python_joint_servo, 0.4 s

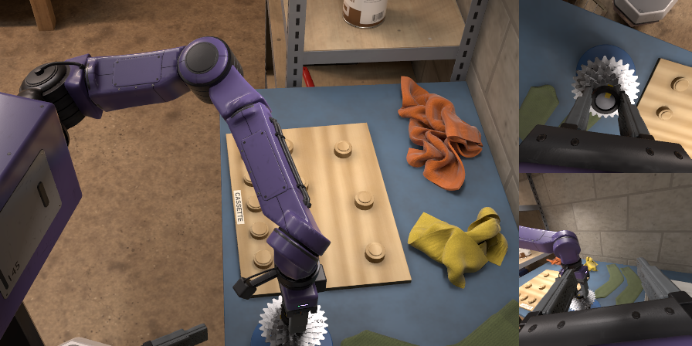R joints 132 88 56 136 -109 -11 -155, 505 -168 356, 73 68 -7, 69 -72 9, 94. L joints 109 17 66 77 85 91 -126, 560 54 137, 0 0 -100, -45 89 0, 42. Torso joints 768. Base. Camera 673 -536 1210, -18 62 -76, 96 28 0
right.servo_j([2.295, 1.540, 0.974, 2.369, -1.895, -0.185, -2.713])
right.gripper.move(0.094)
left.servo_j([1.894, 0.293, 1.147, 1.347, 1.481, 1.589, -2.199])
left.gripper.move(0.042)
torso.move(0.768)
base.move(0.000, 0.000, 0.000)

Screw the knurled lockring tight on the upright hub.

right.servo_j([2.295, 1.541, 0.974, 2.370, -1.894, -0.186, -2.715])
left.servo_j([1.896, 0.292, 1.144, 1.346, 1.486, 1.587, -2.380])
left.gripper.move(0.032)
